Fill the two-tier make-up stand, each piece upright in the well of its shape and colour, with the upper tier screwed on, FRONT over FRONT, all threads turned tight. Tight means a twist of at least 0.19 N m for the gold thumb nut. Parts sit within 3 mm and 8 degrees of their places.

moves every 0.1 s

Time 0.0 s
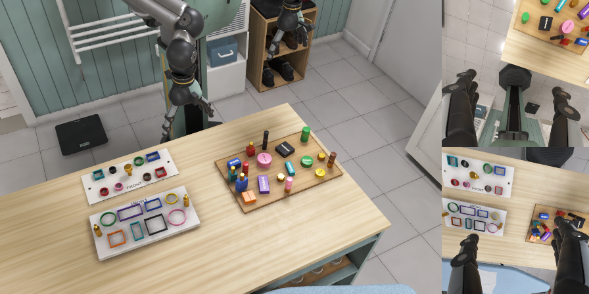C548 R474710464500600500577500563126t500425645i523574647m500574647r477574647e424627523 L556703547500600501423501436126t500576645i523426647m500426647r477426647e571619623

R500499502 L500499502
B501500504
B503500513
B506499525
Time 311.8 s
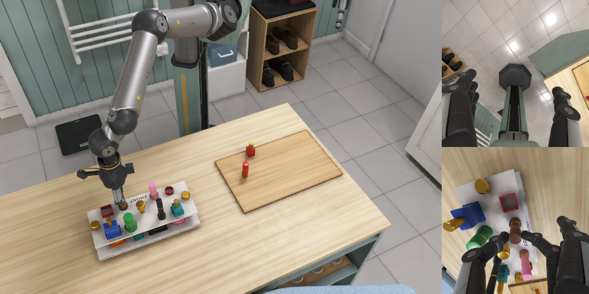C548 R424749424499600499479501598020t500480645i523577645m500518646r477587641e450652497 L613703603500600501476501403126t500576645i523426647m500426647r477426647e580619672

Rt500495500m500504500
Rt500497500i500502499r500501499
Ri500513493r500508494
R499493501t500499500i500514492r500509494
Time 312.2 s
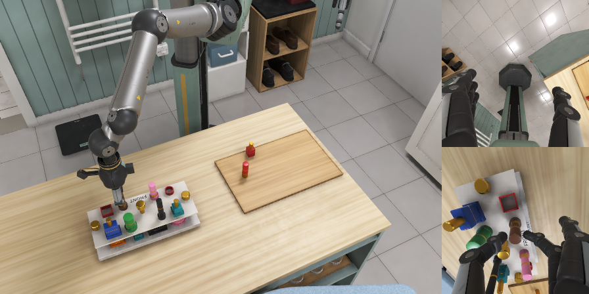C548 R424749424499600499479501598027t500477645i523583642m500521646r477590639e450652497 L613703603500600501476501403126t500576645i523426647m500426647r477426647e580619672

R499480501i500514492m500501500r500511492
R508474505i500513491r500509493
R525481513500499500500i500511492r500506494
R539492519500498500500i500509493r500504496e495481516
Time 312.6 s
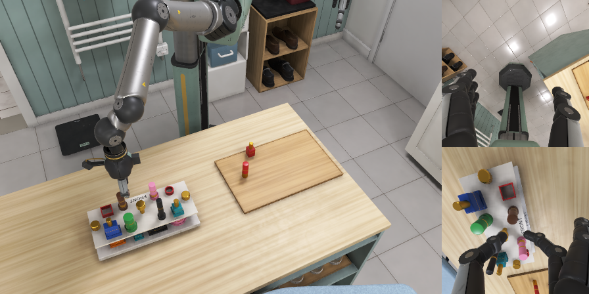C548 R431741427499600499478501598028t500476645i523599632m500522646r477600632e451645501 L613703603500600501476501403126t500576645i523426647m500426647r477426647e580619672

R546500522500497500500e492486516
R548505522500497500500r500504496
R548507522500498500500r500504496
R548506522501498499500
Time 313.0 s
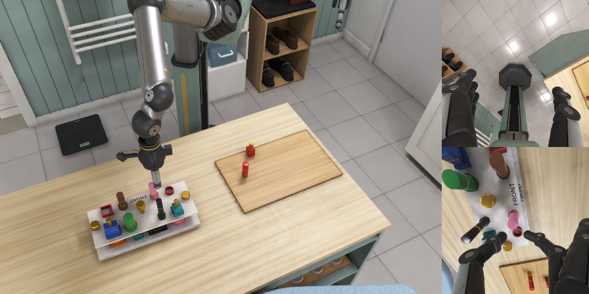C548 R453743436499600499474501597028t500476645i523603629m500522646r477598633e447639508 L613703603500600501476501403126t500576645i523426647m500426647r477426647e580619672

R548505522501498499500
R548506522500498499500
R548506522500498500500r500504496
R548506522500497500500
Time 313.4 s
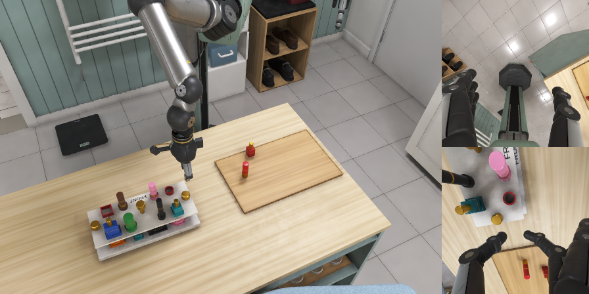C548 R475746446499600499471501596028t500476645i523603629m500522646r477598633e447638509 L613703603500600501476501403126t500576645i523426647m500426647r477426647e580619672

R548506522500497499500
R548506522501498499500
R548506522501498500500r500504496
R548506521500498500500e510511483
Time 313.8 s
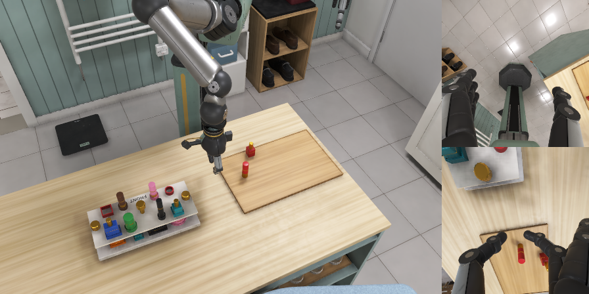C548 R496750455499600499468500595028t500476645i523603629m500522646r477598633e451640505 L613703603500600501476501403126t500576645i523426647m500426647r477426647e580619672

R548506522500497499500
R547505521r500507494
R543505520500498500500
R534506516500498500500r500504496
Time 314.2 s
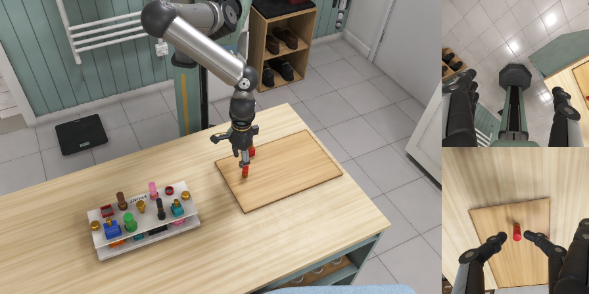C548 R516752464499600499464501593028t500476645i523603629m500522646r477602629e457645497 L613703603500600501476501403126t500576645i523426647m500426647r477426647e580619672

R521508511
R509506506
R503502503r500504497
Rr500504496
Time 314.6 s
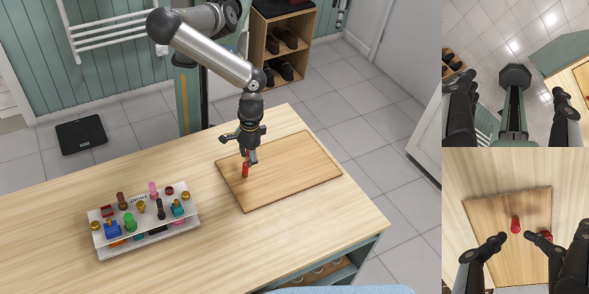C548 R521755466500600499464500593028t500476645i523603629m500522646r477600632e460648493 L612703603500600501476501403126t500576645i523426647m500426647r477426647e580619672

R499499501
Rr500503497
Rr500502498
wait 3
Rr500502498
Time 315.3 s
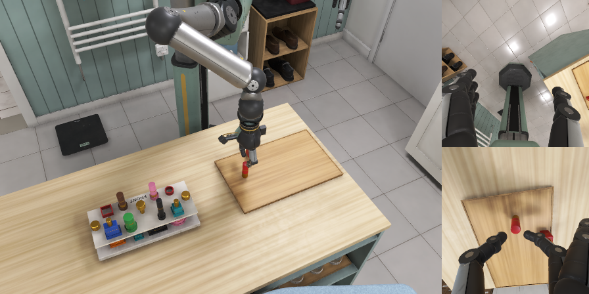C548 R521755465500600500464500593028t500476645i523603629m500522646r477599633e460648493 L613703603500600501476501403126t500576645i523426647m500426647r477426647e580619672

R499502501
R499511501500499500500
R499517501
R499517501r500503498
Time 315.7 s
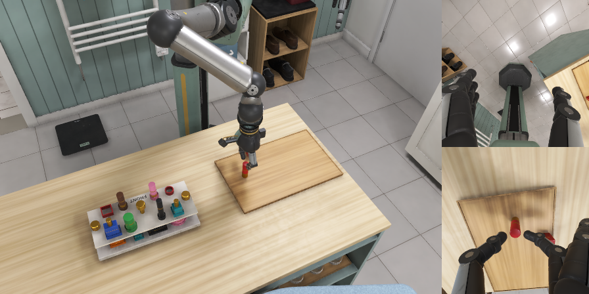C548 R521760465500600500463500593028t500476645i523603629m500522646r477597634e461650492 L613703603500600501476501403126t500576645i523426647m500426647r477426647e580619672

R500512501
R499505502r500504496
R499500502r500504496
Rr500503497
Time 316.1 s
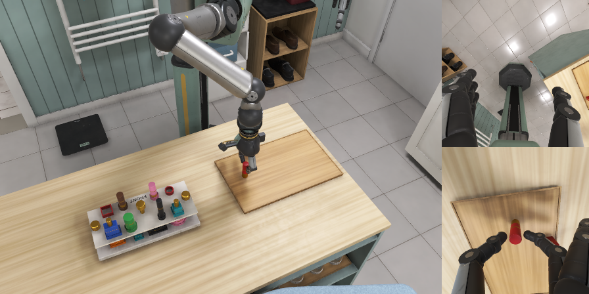C548 R521763466500600500463500593028t500476645i523603629m500522646r477600631e462651491 L613703603500600501476501403126t500576645i523426647m500426647r477426647e580619672

hold
Rt500502500m500498500
Rt500504500m500496500
hold
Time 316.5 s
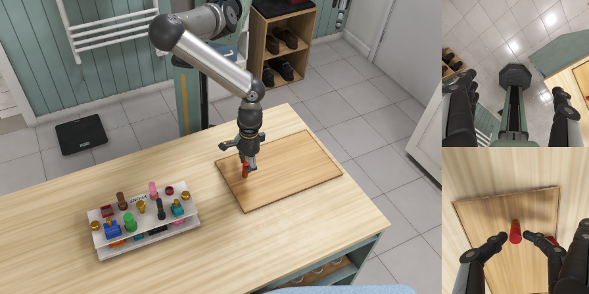C548 R521763465500600500463500593024t500478645i523603629m500520646r477602629e462651491 L613703603500600501476501403126t500576645i523426647m500426647r477426647e580619672

Rt500504500m500496500
Rt500504500m500496500
Rt500504500m500496500
Rt500503499m500495498r500499501
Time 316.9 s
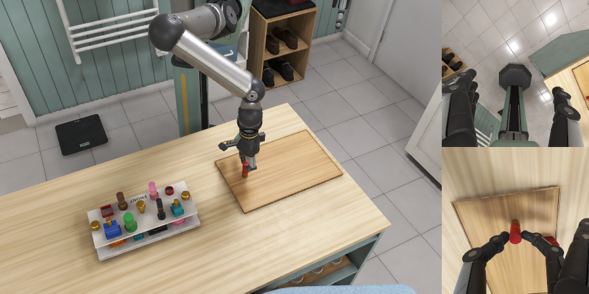C548 R521763466500600500463500593018t500481645i523603629m500517647r477602629e462651491 L613703603500600501476501403126t500576645i523426647m500426647r477426647e580619672

Rt500507497i500497503m500488495r500496504
Rt500511495i500493506m500482492r500494505
Ri500492506m500483493r500494505
Rt500511496i500493506m500483493r500494505
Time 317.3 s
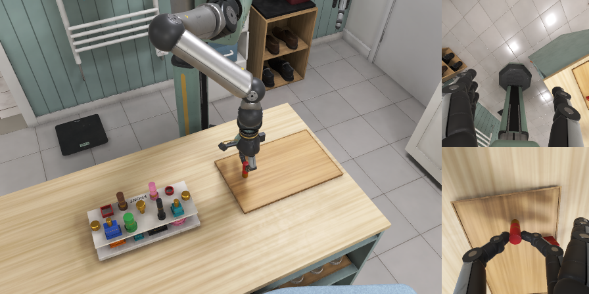C548 R521763466500600500463500593015t500483644i523596635m500516645r477597634e462651491 L613703603500600501476501403126t500576645i523426647m500426647r477426647e580619672

Ri500494505r500494505
R499494501i500493504r500493505
R498482501
R490475497
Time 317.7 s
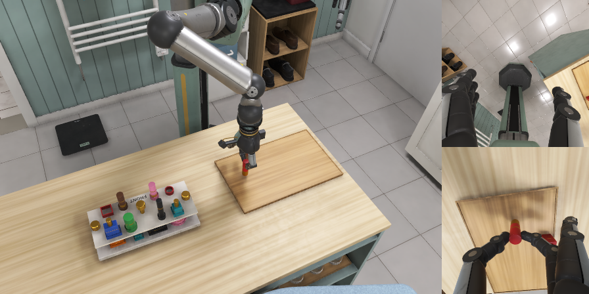C548 R520758465500600500463500593015t500483644i523586642m500516645r477589640e461650492 L613703603500600501476501403126t500576645i523426647m500426647r477426647e580619672

R473478490i500502499r500496502
R459484484r500495503
R453487481
R453489481r500495503
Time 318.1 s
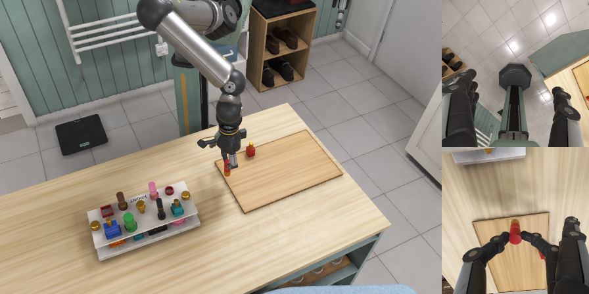C548 R502752458500600500463500593015t500483644i523588641m500516645r477585642e454642500 L612703603500600501476501403126t500576645i523426647m500426647r477426647e580619672

R454489481
R454489481
R453488481
R453489482
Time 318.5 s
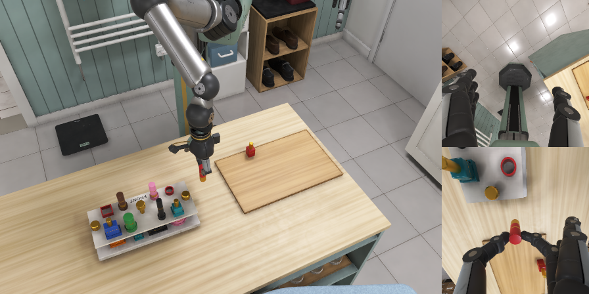C548 R482747449500600500463500593015t500483644i523589640m500516645r477582644e449638507 L613703603500600501476501403126t500576645i523426647m500426647r477426647e580619672

R452489481e494499507
R454489481e496500504
R458489483
R466492487
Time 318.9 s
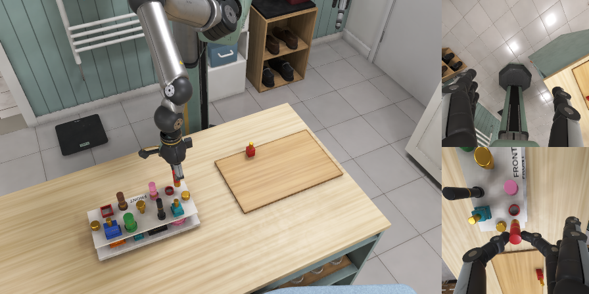C548 R463743440500600500463500593015t500483644i523589640m500516645r477582644e448637509 L612703603500600501476501403126t500576645i523426647m500426647r477426647e580619672

R477499492
R488503496
R496502499
R499501501
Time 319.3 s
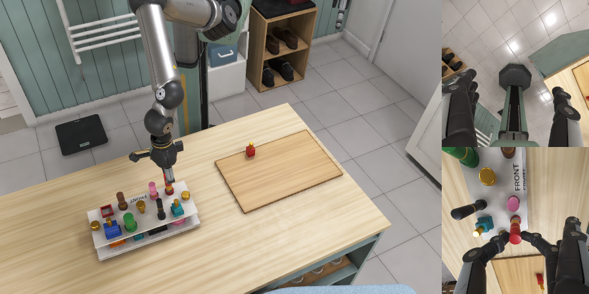C548 R458744438499600500463500593015t500483644i523589640m500516645r477582644e448638508 L613703603500600501476501403126t500576645i523426647m500426647r477426647e580619672

hold
hold
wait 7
R499499501
R498501501501500500500
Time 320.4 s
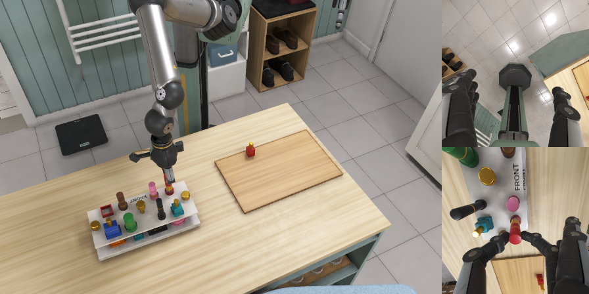C548 R458744438499600500463500593015t500483644i523589640m500516645r477582644e448638508 L613703603500600501476501403126t500576645i523426647m500426647r477426647e580619672

R499502501
R500503502
R499504502
R499504502
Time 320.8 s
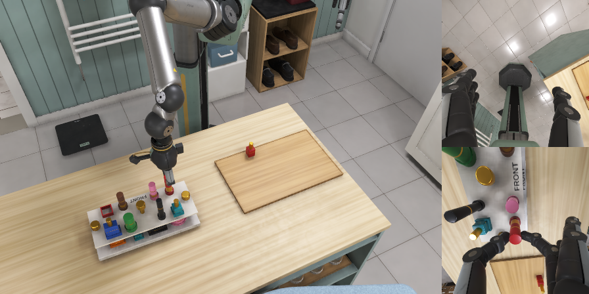C548 R458746438499600500463499593015t500483644i523589640m500516645r477582644e448639507 L613703603500600501476501403126t500576645i523426647m500426647r477426647e580619672

R499504501
R499505501
R499505501
R499504501
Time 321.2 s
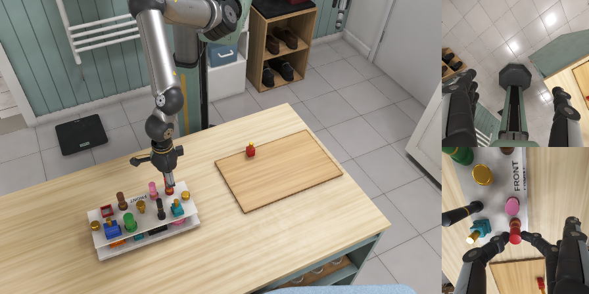C548 R458749438499600500463499593015t500483644i523589640m500516645r477582644e448640506 L613703603500600501476501403126t500576645i523426647m500426647r477426647e580619672

hold
hold
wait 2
Rt500507498m500489497
Rt500501500m500498500
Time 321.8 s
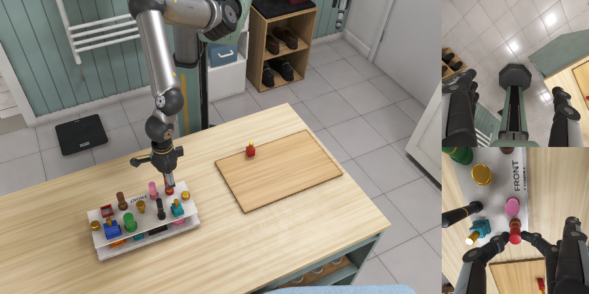C548 R458749438499600500463499593016t500482644i523589640m500516646r477582644e448641506 L613703603500600501476501403126t500576645i523426647m500426647r477426647e580619672

Rt500499500m500501500
hold
Rt500499499m500500499
Rm500501499
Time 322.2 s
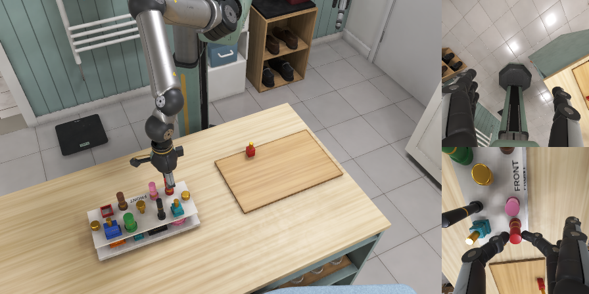C548 R458749438499600500463499593019t500481644i523589640m500518646r477582644e448641506 L613703603500600501476501403126t500576645i523426647m500426647r477426647e580619672

Rt500497500m500503500
Rt500497500m500503500
Ri500502499m500502500r500503499
Rt500498501i500506495m500502501r500511493
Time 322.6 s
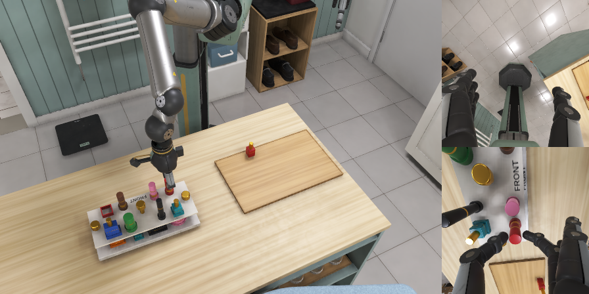C548 R458749438499600500463499593024t500478644i523589640m500520646r477584643e448641506 L613703603500600501476501403126t500576645i523426647m500426647r477426647e580619672

R500494502t500498501i500506496r500511493
R500483502t500498501i500508494m500502501
R504474505i500509492r500513490
R516472514i500507494
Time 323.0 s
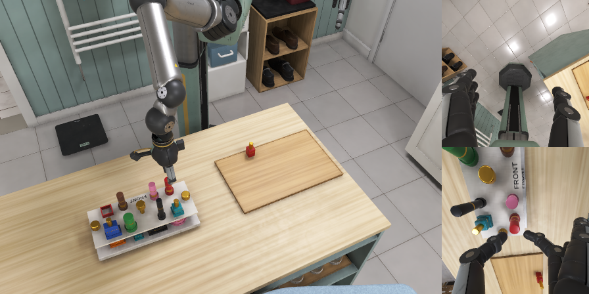C548 R460741439499600500463499593028t500477645i523598633m500522647r477595636e449637509 L612703603500600501476501403126t500576645i523426647m500426647r477426647e580619672

R527480523
R534494529i500503497
R537506530r500502498
R539511530i500501499
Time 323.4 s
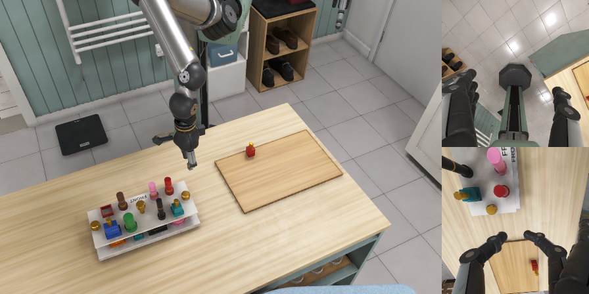C548 R476740452499600500463500593028t500477645i523602630m500522647r477601631e447633514 L613703603500600501476501403126t500576645i523426647m500426647r477426647e580619672

R539511531r500501499
R539510531r500503497
R539510532
R539510532
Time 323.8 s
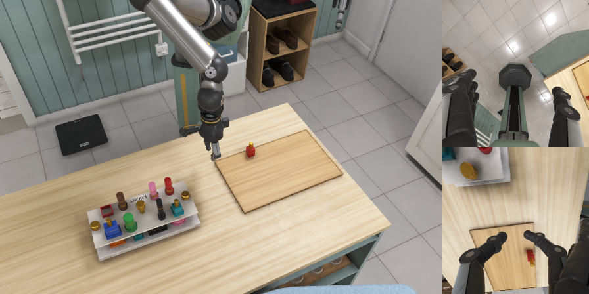C548 R494745465499600500463500593028t500477645i523603629m500522647r477600631e447635512 L613703603500600501476501403126t500576645i523426647m500426647r477426647e580619672

R538510531500500499500e504511486
R538510530
R539510531
R539510531
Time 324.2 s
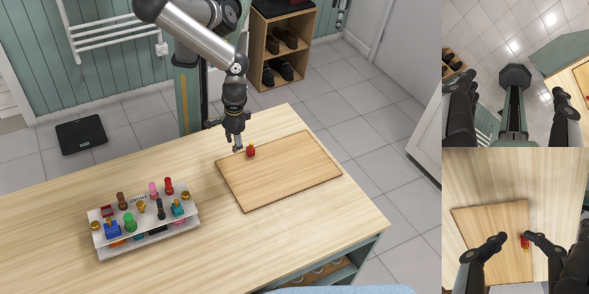C548 R511750478500600500463500593028t500477645i523603629m500522647r477600631e451639505 L612703603500600501476501403126t500576645i523426647m500426647r477426647e580619672

R537509530499500500500
R535509529
R528509523
R518509515
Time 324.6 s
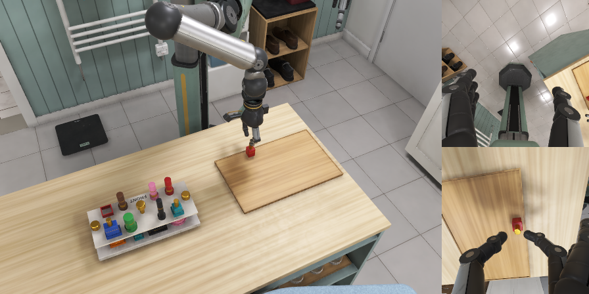C548 R525755489500600499464500593028t500477645i523603629m500522647r477600631e460645495 L613703603500600501476501403126t500576645i523426647m500426647r477426647e580619672

R508508508
hold
R500500502
hold
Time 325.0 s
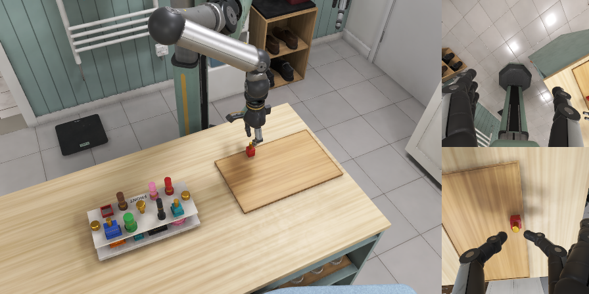C548 R527756490500600499464500593028t500477645i523603629m500522647r477600631e462648493 L612703603500600501476501403126t500576645i523426647m500426647r477426647e580619672

hold
hold
hold
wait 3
R499508501500500499500t500502500m500497500r500502498
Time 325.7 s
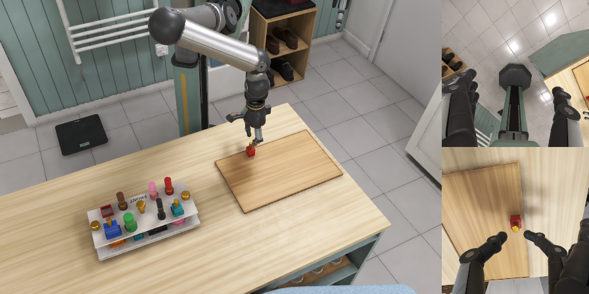C548 R527757490500600499464501593028t500477645i523603629m500522647r477600631e462648492 L613703603500600501476501403126t500576645i523426647m500426647r477426647e580619672

R498517501t500503499i500499501m500495498
R498518501t500501500i500500501m500499500
R499514501500500500500t500503499m500496499
R500507501t500506498i500496504m500491497r500501499
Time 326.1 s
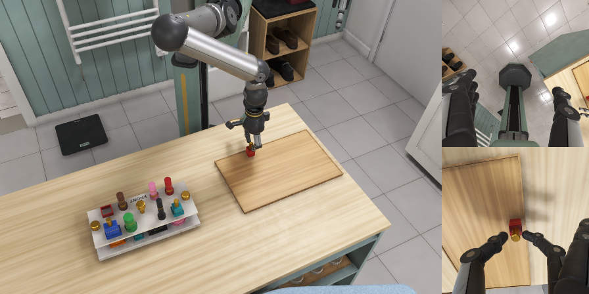C548 R527764490500600500464500593022t500479644i523602630m500519646r477599632e464651490 L613703603500600501476501403126t500576645i523426647m500426647r477426647e580619672

R499501501t500501500i500499500m500499500r500503497
R499499502t500499501i500502498m500503501r500504496
Rr500504496
Rm500503501r500503498
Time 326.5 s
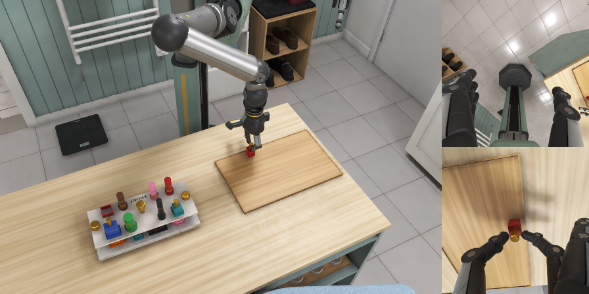C548 R527764490501600500464500593022t500479645i523600631m500519646r477599632e464651490 L613703603500600501476501403126t500576645i523426647m500426647r477426647e580619672

hold
Rt500503500i500502498m500497500r500503497
Rt500505500m500496500
Rt500505500m500496500
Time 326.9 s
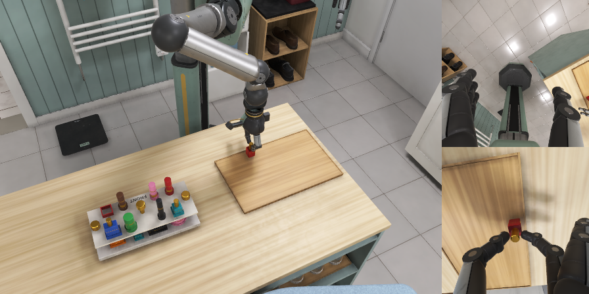C548 R527764490500600500464500593017t500482645i523600632m500517646r477602630e464651490 L613703603500600501476501403126t500576645i523426647m500426647r477426647e580619672

Rt500505500m500496500r500501499
Rt500504500m500496500
Rt500502499m500497499
Rt500506497i500501499m500491496r500497503
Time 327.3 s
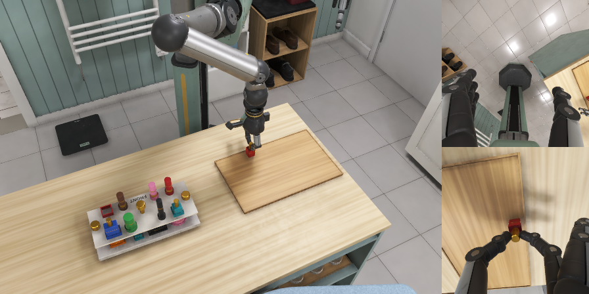C548 R527764490500600500464500593012t500484645i523600632m500514646r477602629e464651490 L613703603500600501476501403126t500576645i523426647m500426647r477426647e580619672

Rt500511495i500498502m500484493r500494505
Rt500512495i500494504m500482492
Ri500493505r500494505
R498492501i500494505r500494505
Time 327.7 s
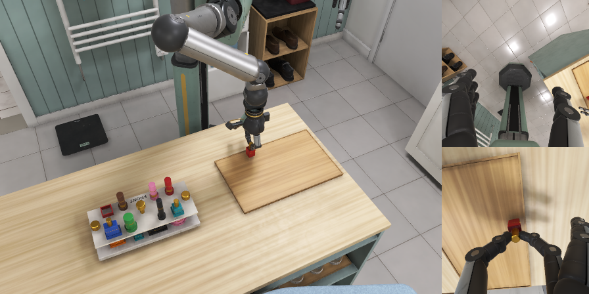C548 R526764490500600500464500593009t500486644i523593637m500513646r477596635e464651490 L613703603500600501476501403126t500576645i523426647m500426647r477426647e580619672

R496480499i500493504r500493505
R486474493i500493504r500493505
R470476484501500500500
R460480477i500493504r500495503
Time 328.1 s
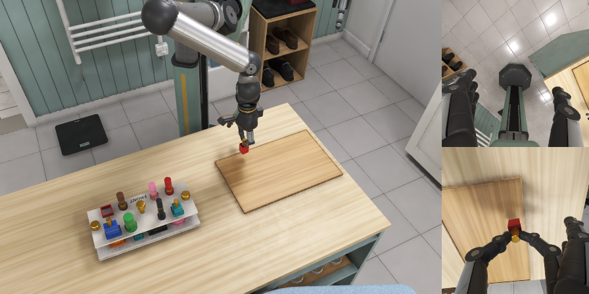C548 R518754485500600501463500593009t500486644i523586641m500513646r477589640e457644498 L613703603500600501476501403126t500576645i523426647m500426647r477426647e580619672

R456483474501500499500i500493504
R456485473502501499500
R457486474i500496502r500497502
R458485474501500500500
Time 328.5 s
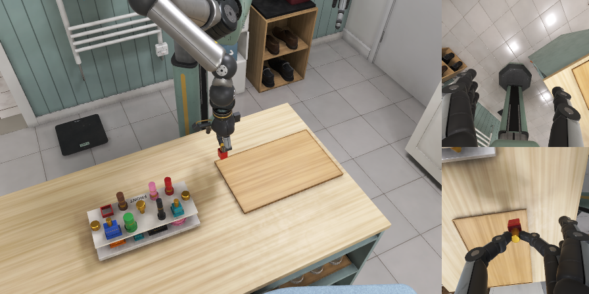C548 R499748473501600503464498593009t500486644i523580645m500513646r477585642e448636510 L612703603500600501476501403126t500576645i523426647m500426647r477426647e580619672

R457485474
R456485474501500500500
R457485475
R456485475501501500500i500499500r500501499
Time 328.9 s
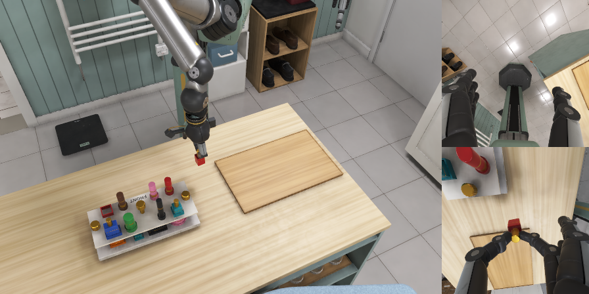C548 R480742461502600504464497593009t500486644i523579645m500513646r477584643e445633516 L612703603500600501476501403126t500576645i523426647m500426647r477426647e580619672

R456485474
R456485474501500499500
R457485474r500498501
R457486475500501500500
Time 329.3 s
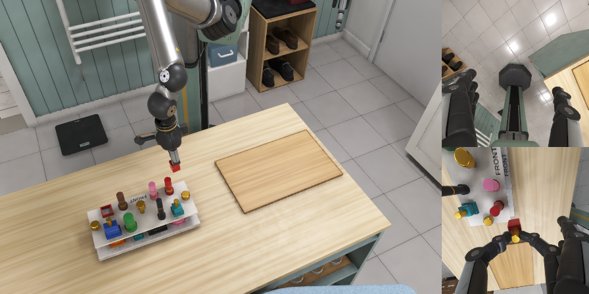C548 R460735448503600506464495593009t500486644i523578645m500513646r477584643e447631516 L613703603500600501476501403126t500576645i523426647m500426647r477426647e580619672

R457486475501501500500
R457485474
R457485474
R457485474500500500500
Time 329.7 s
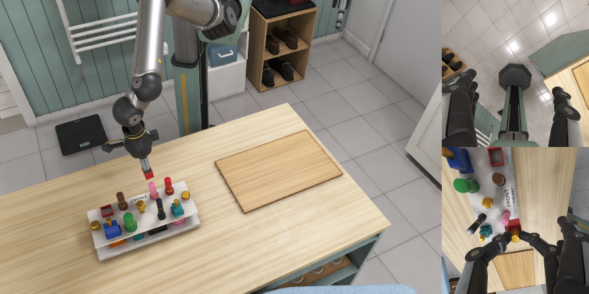C548 R441729437503600508465494593009t500486644i523578645m500513646r477582643e453633509 L613703603500600501476501403126t500576645i523426647m500426647r477426647e580619672

R457485474501501500500
R455487473
R454492473500501500500
R458501476500500500500
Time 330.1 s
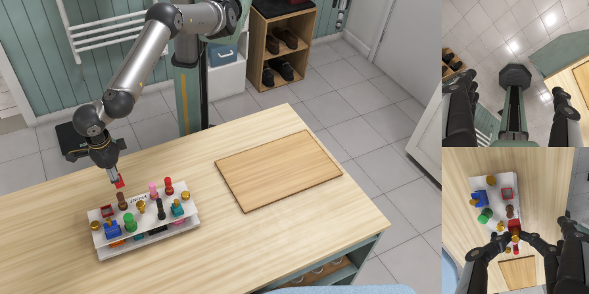C548 R422725425504599510466492594009t500486644i523578645m500513646r477582643e460646495 L613703603500600501476501403126t500576645i523426647m500426647r477426647e580619672

R466513480500500500500
R472522484
R482531490
R490536495
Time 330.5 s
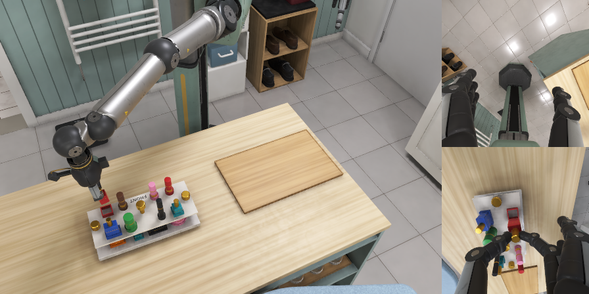C548 R412737418505599510465492593009t500486644i523578645m500513646r477582643e457668487 L612703603500600501476501403126t500576645i523426647m500426647r477426647e580619672

R495531498500500500500
R498521500
R500511501
hold
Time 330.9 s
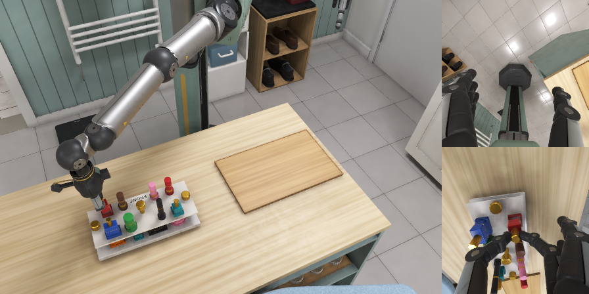C548 R411745417505599511465491593009t500486644i523578645m500513646r477582643e455676487 L613703603500600501476501403126t500576645i523426647m500426647r477426647e580619672

hold
R499499503
hold
hold
hold
